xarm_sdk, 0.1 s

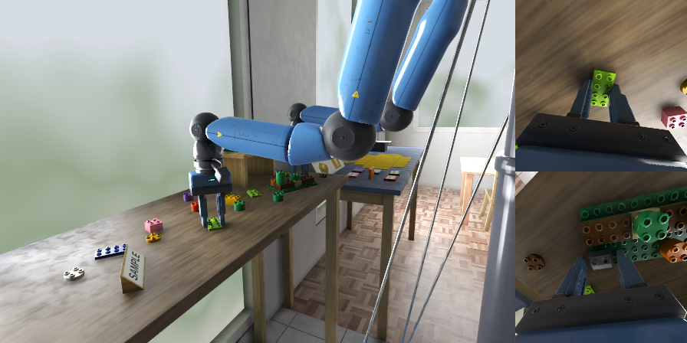R 522 -172 936, 0 0 -100, 24 97 0, 50. L 466 307 924, 0 0 -100, 55 84 0, 31. Base. Camera -88 787 1198, 63 -75 -21, -77 -64 -4
right.set_servo_cartesian([522.3, -171.8, 936.3, 180.0, 0.2, 166.1])
right.set_gripper_position(455)
left.set_servo_cartesian([465.9, 307.3, 924.0, -179.9, -0.1, 146.9])
left.set_gripper_position(278)
base.move(0.0, 0.0, 0.0)

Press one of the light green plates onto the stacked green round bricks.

right.set_servo_cartesian([522.4, -171.9, 935.9, 179.9, 0.2, 166.1])
left.set_servo_cartesian([465.9, 307.3, 923.8, -180.0, -0.1, 146.9])
left.set_gripper_position(2)
base.move(-0.1, 0.0, 0.0)
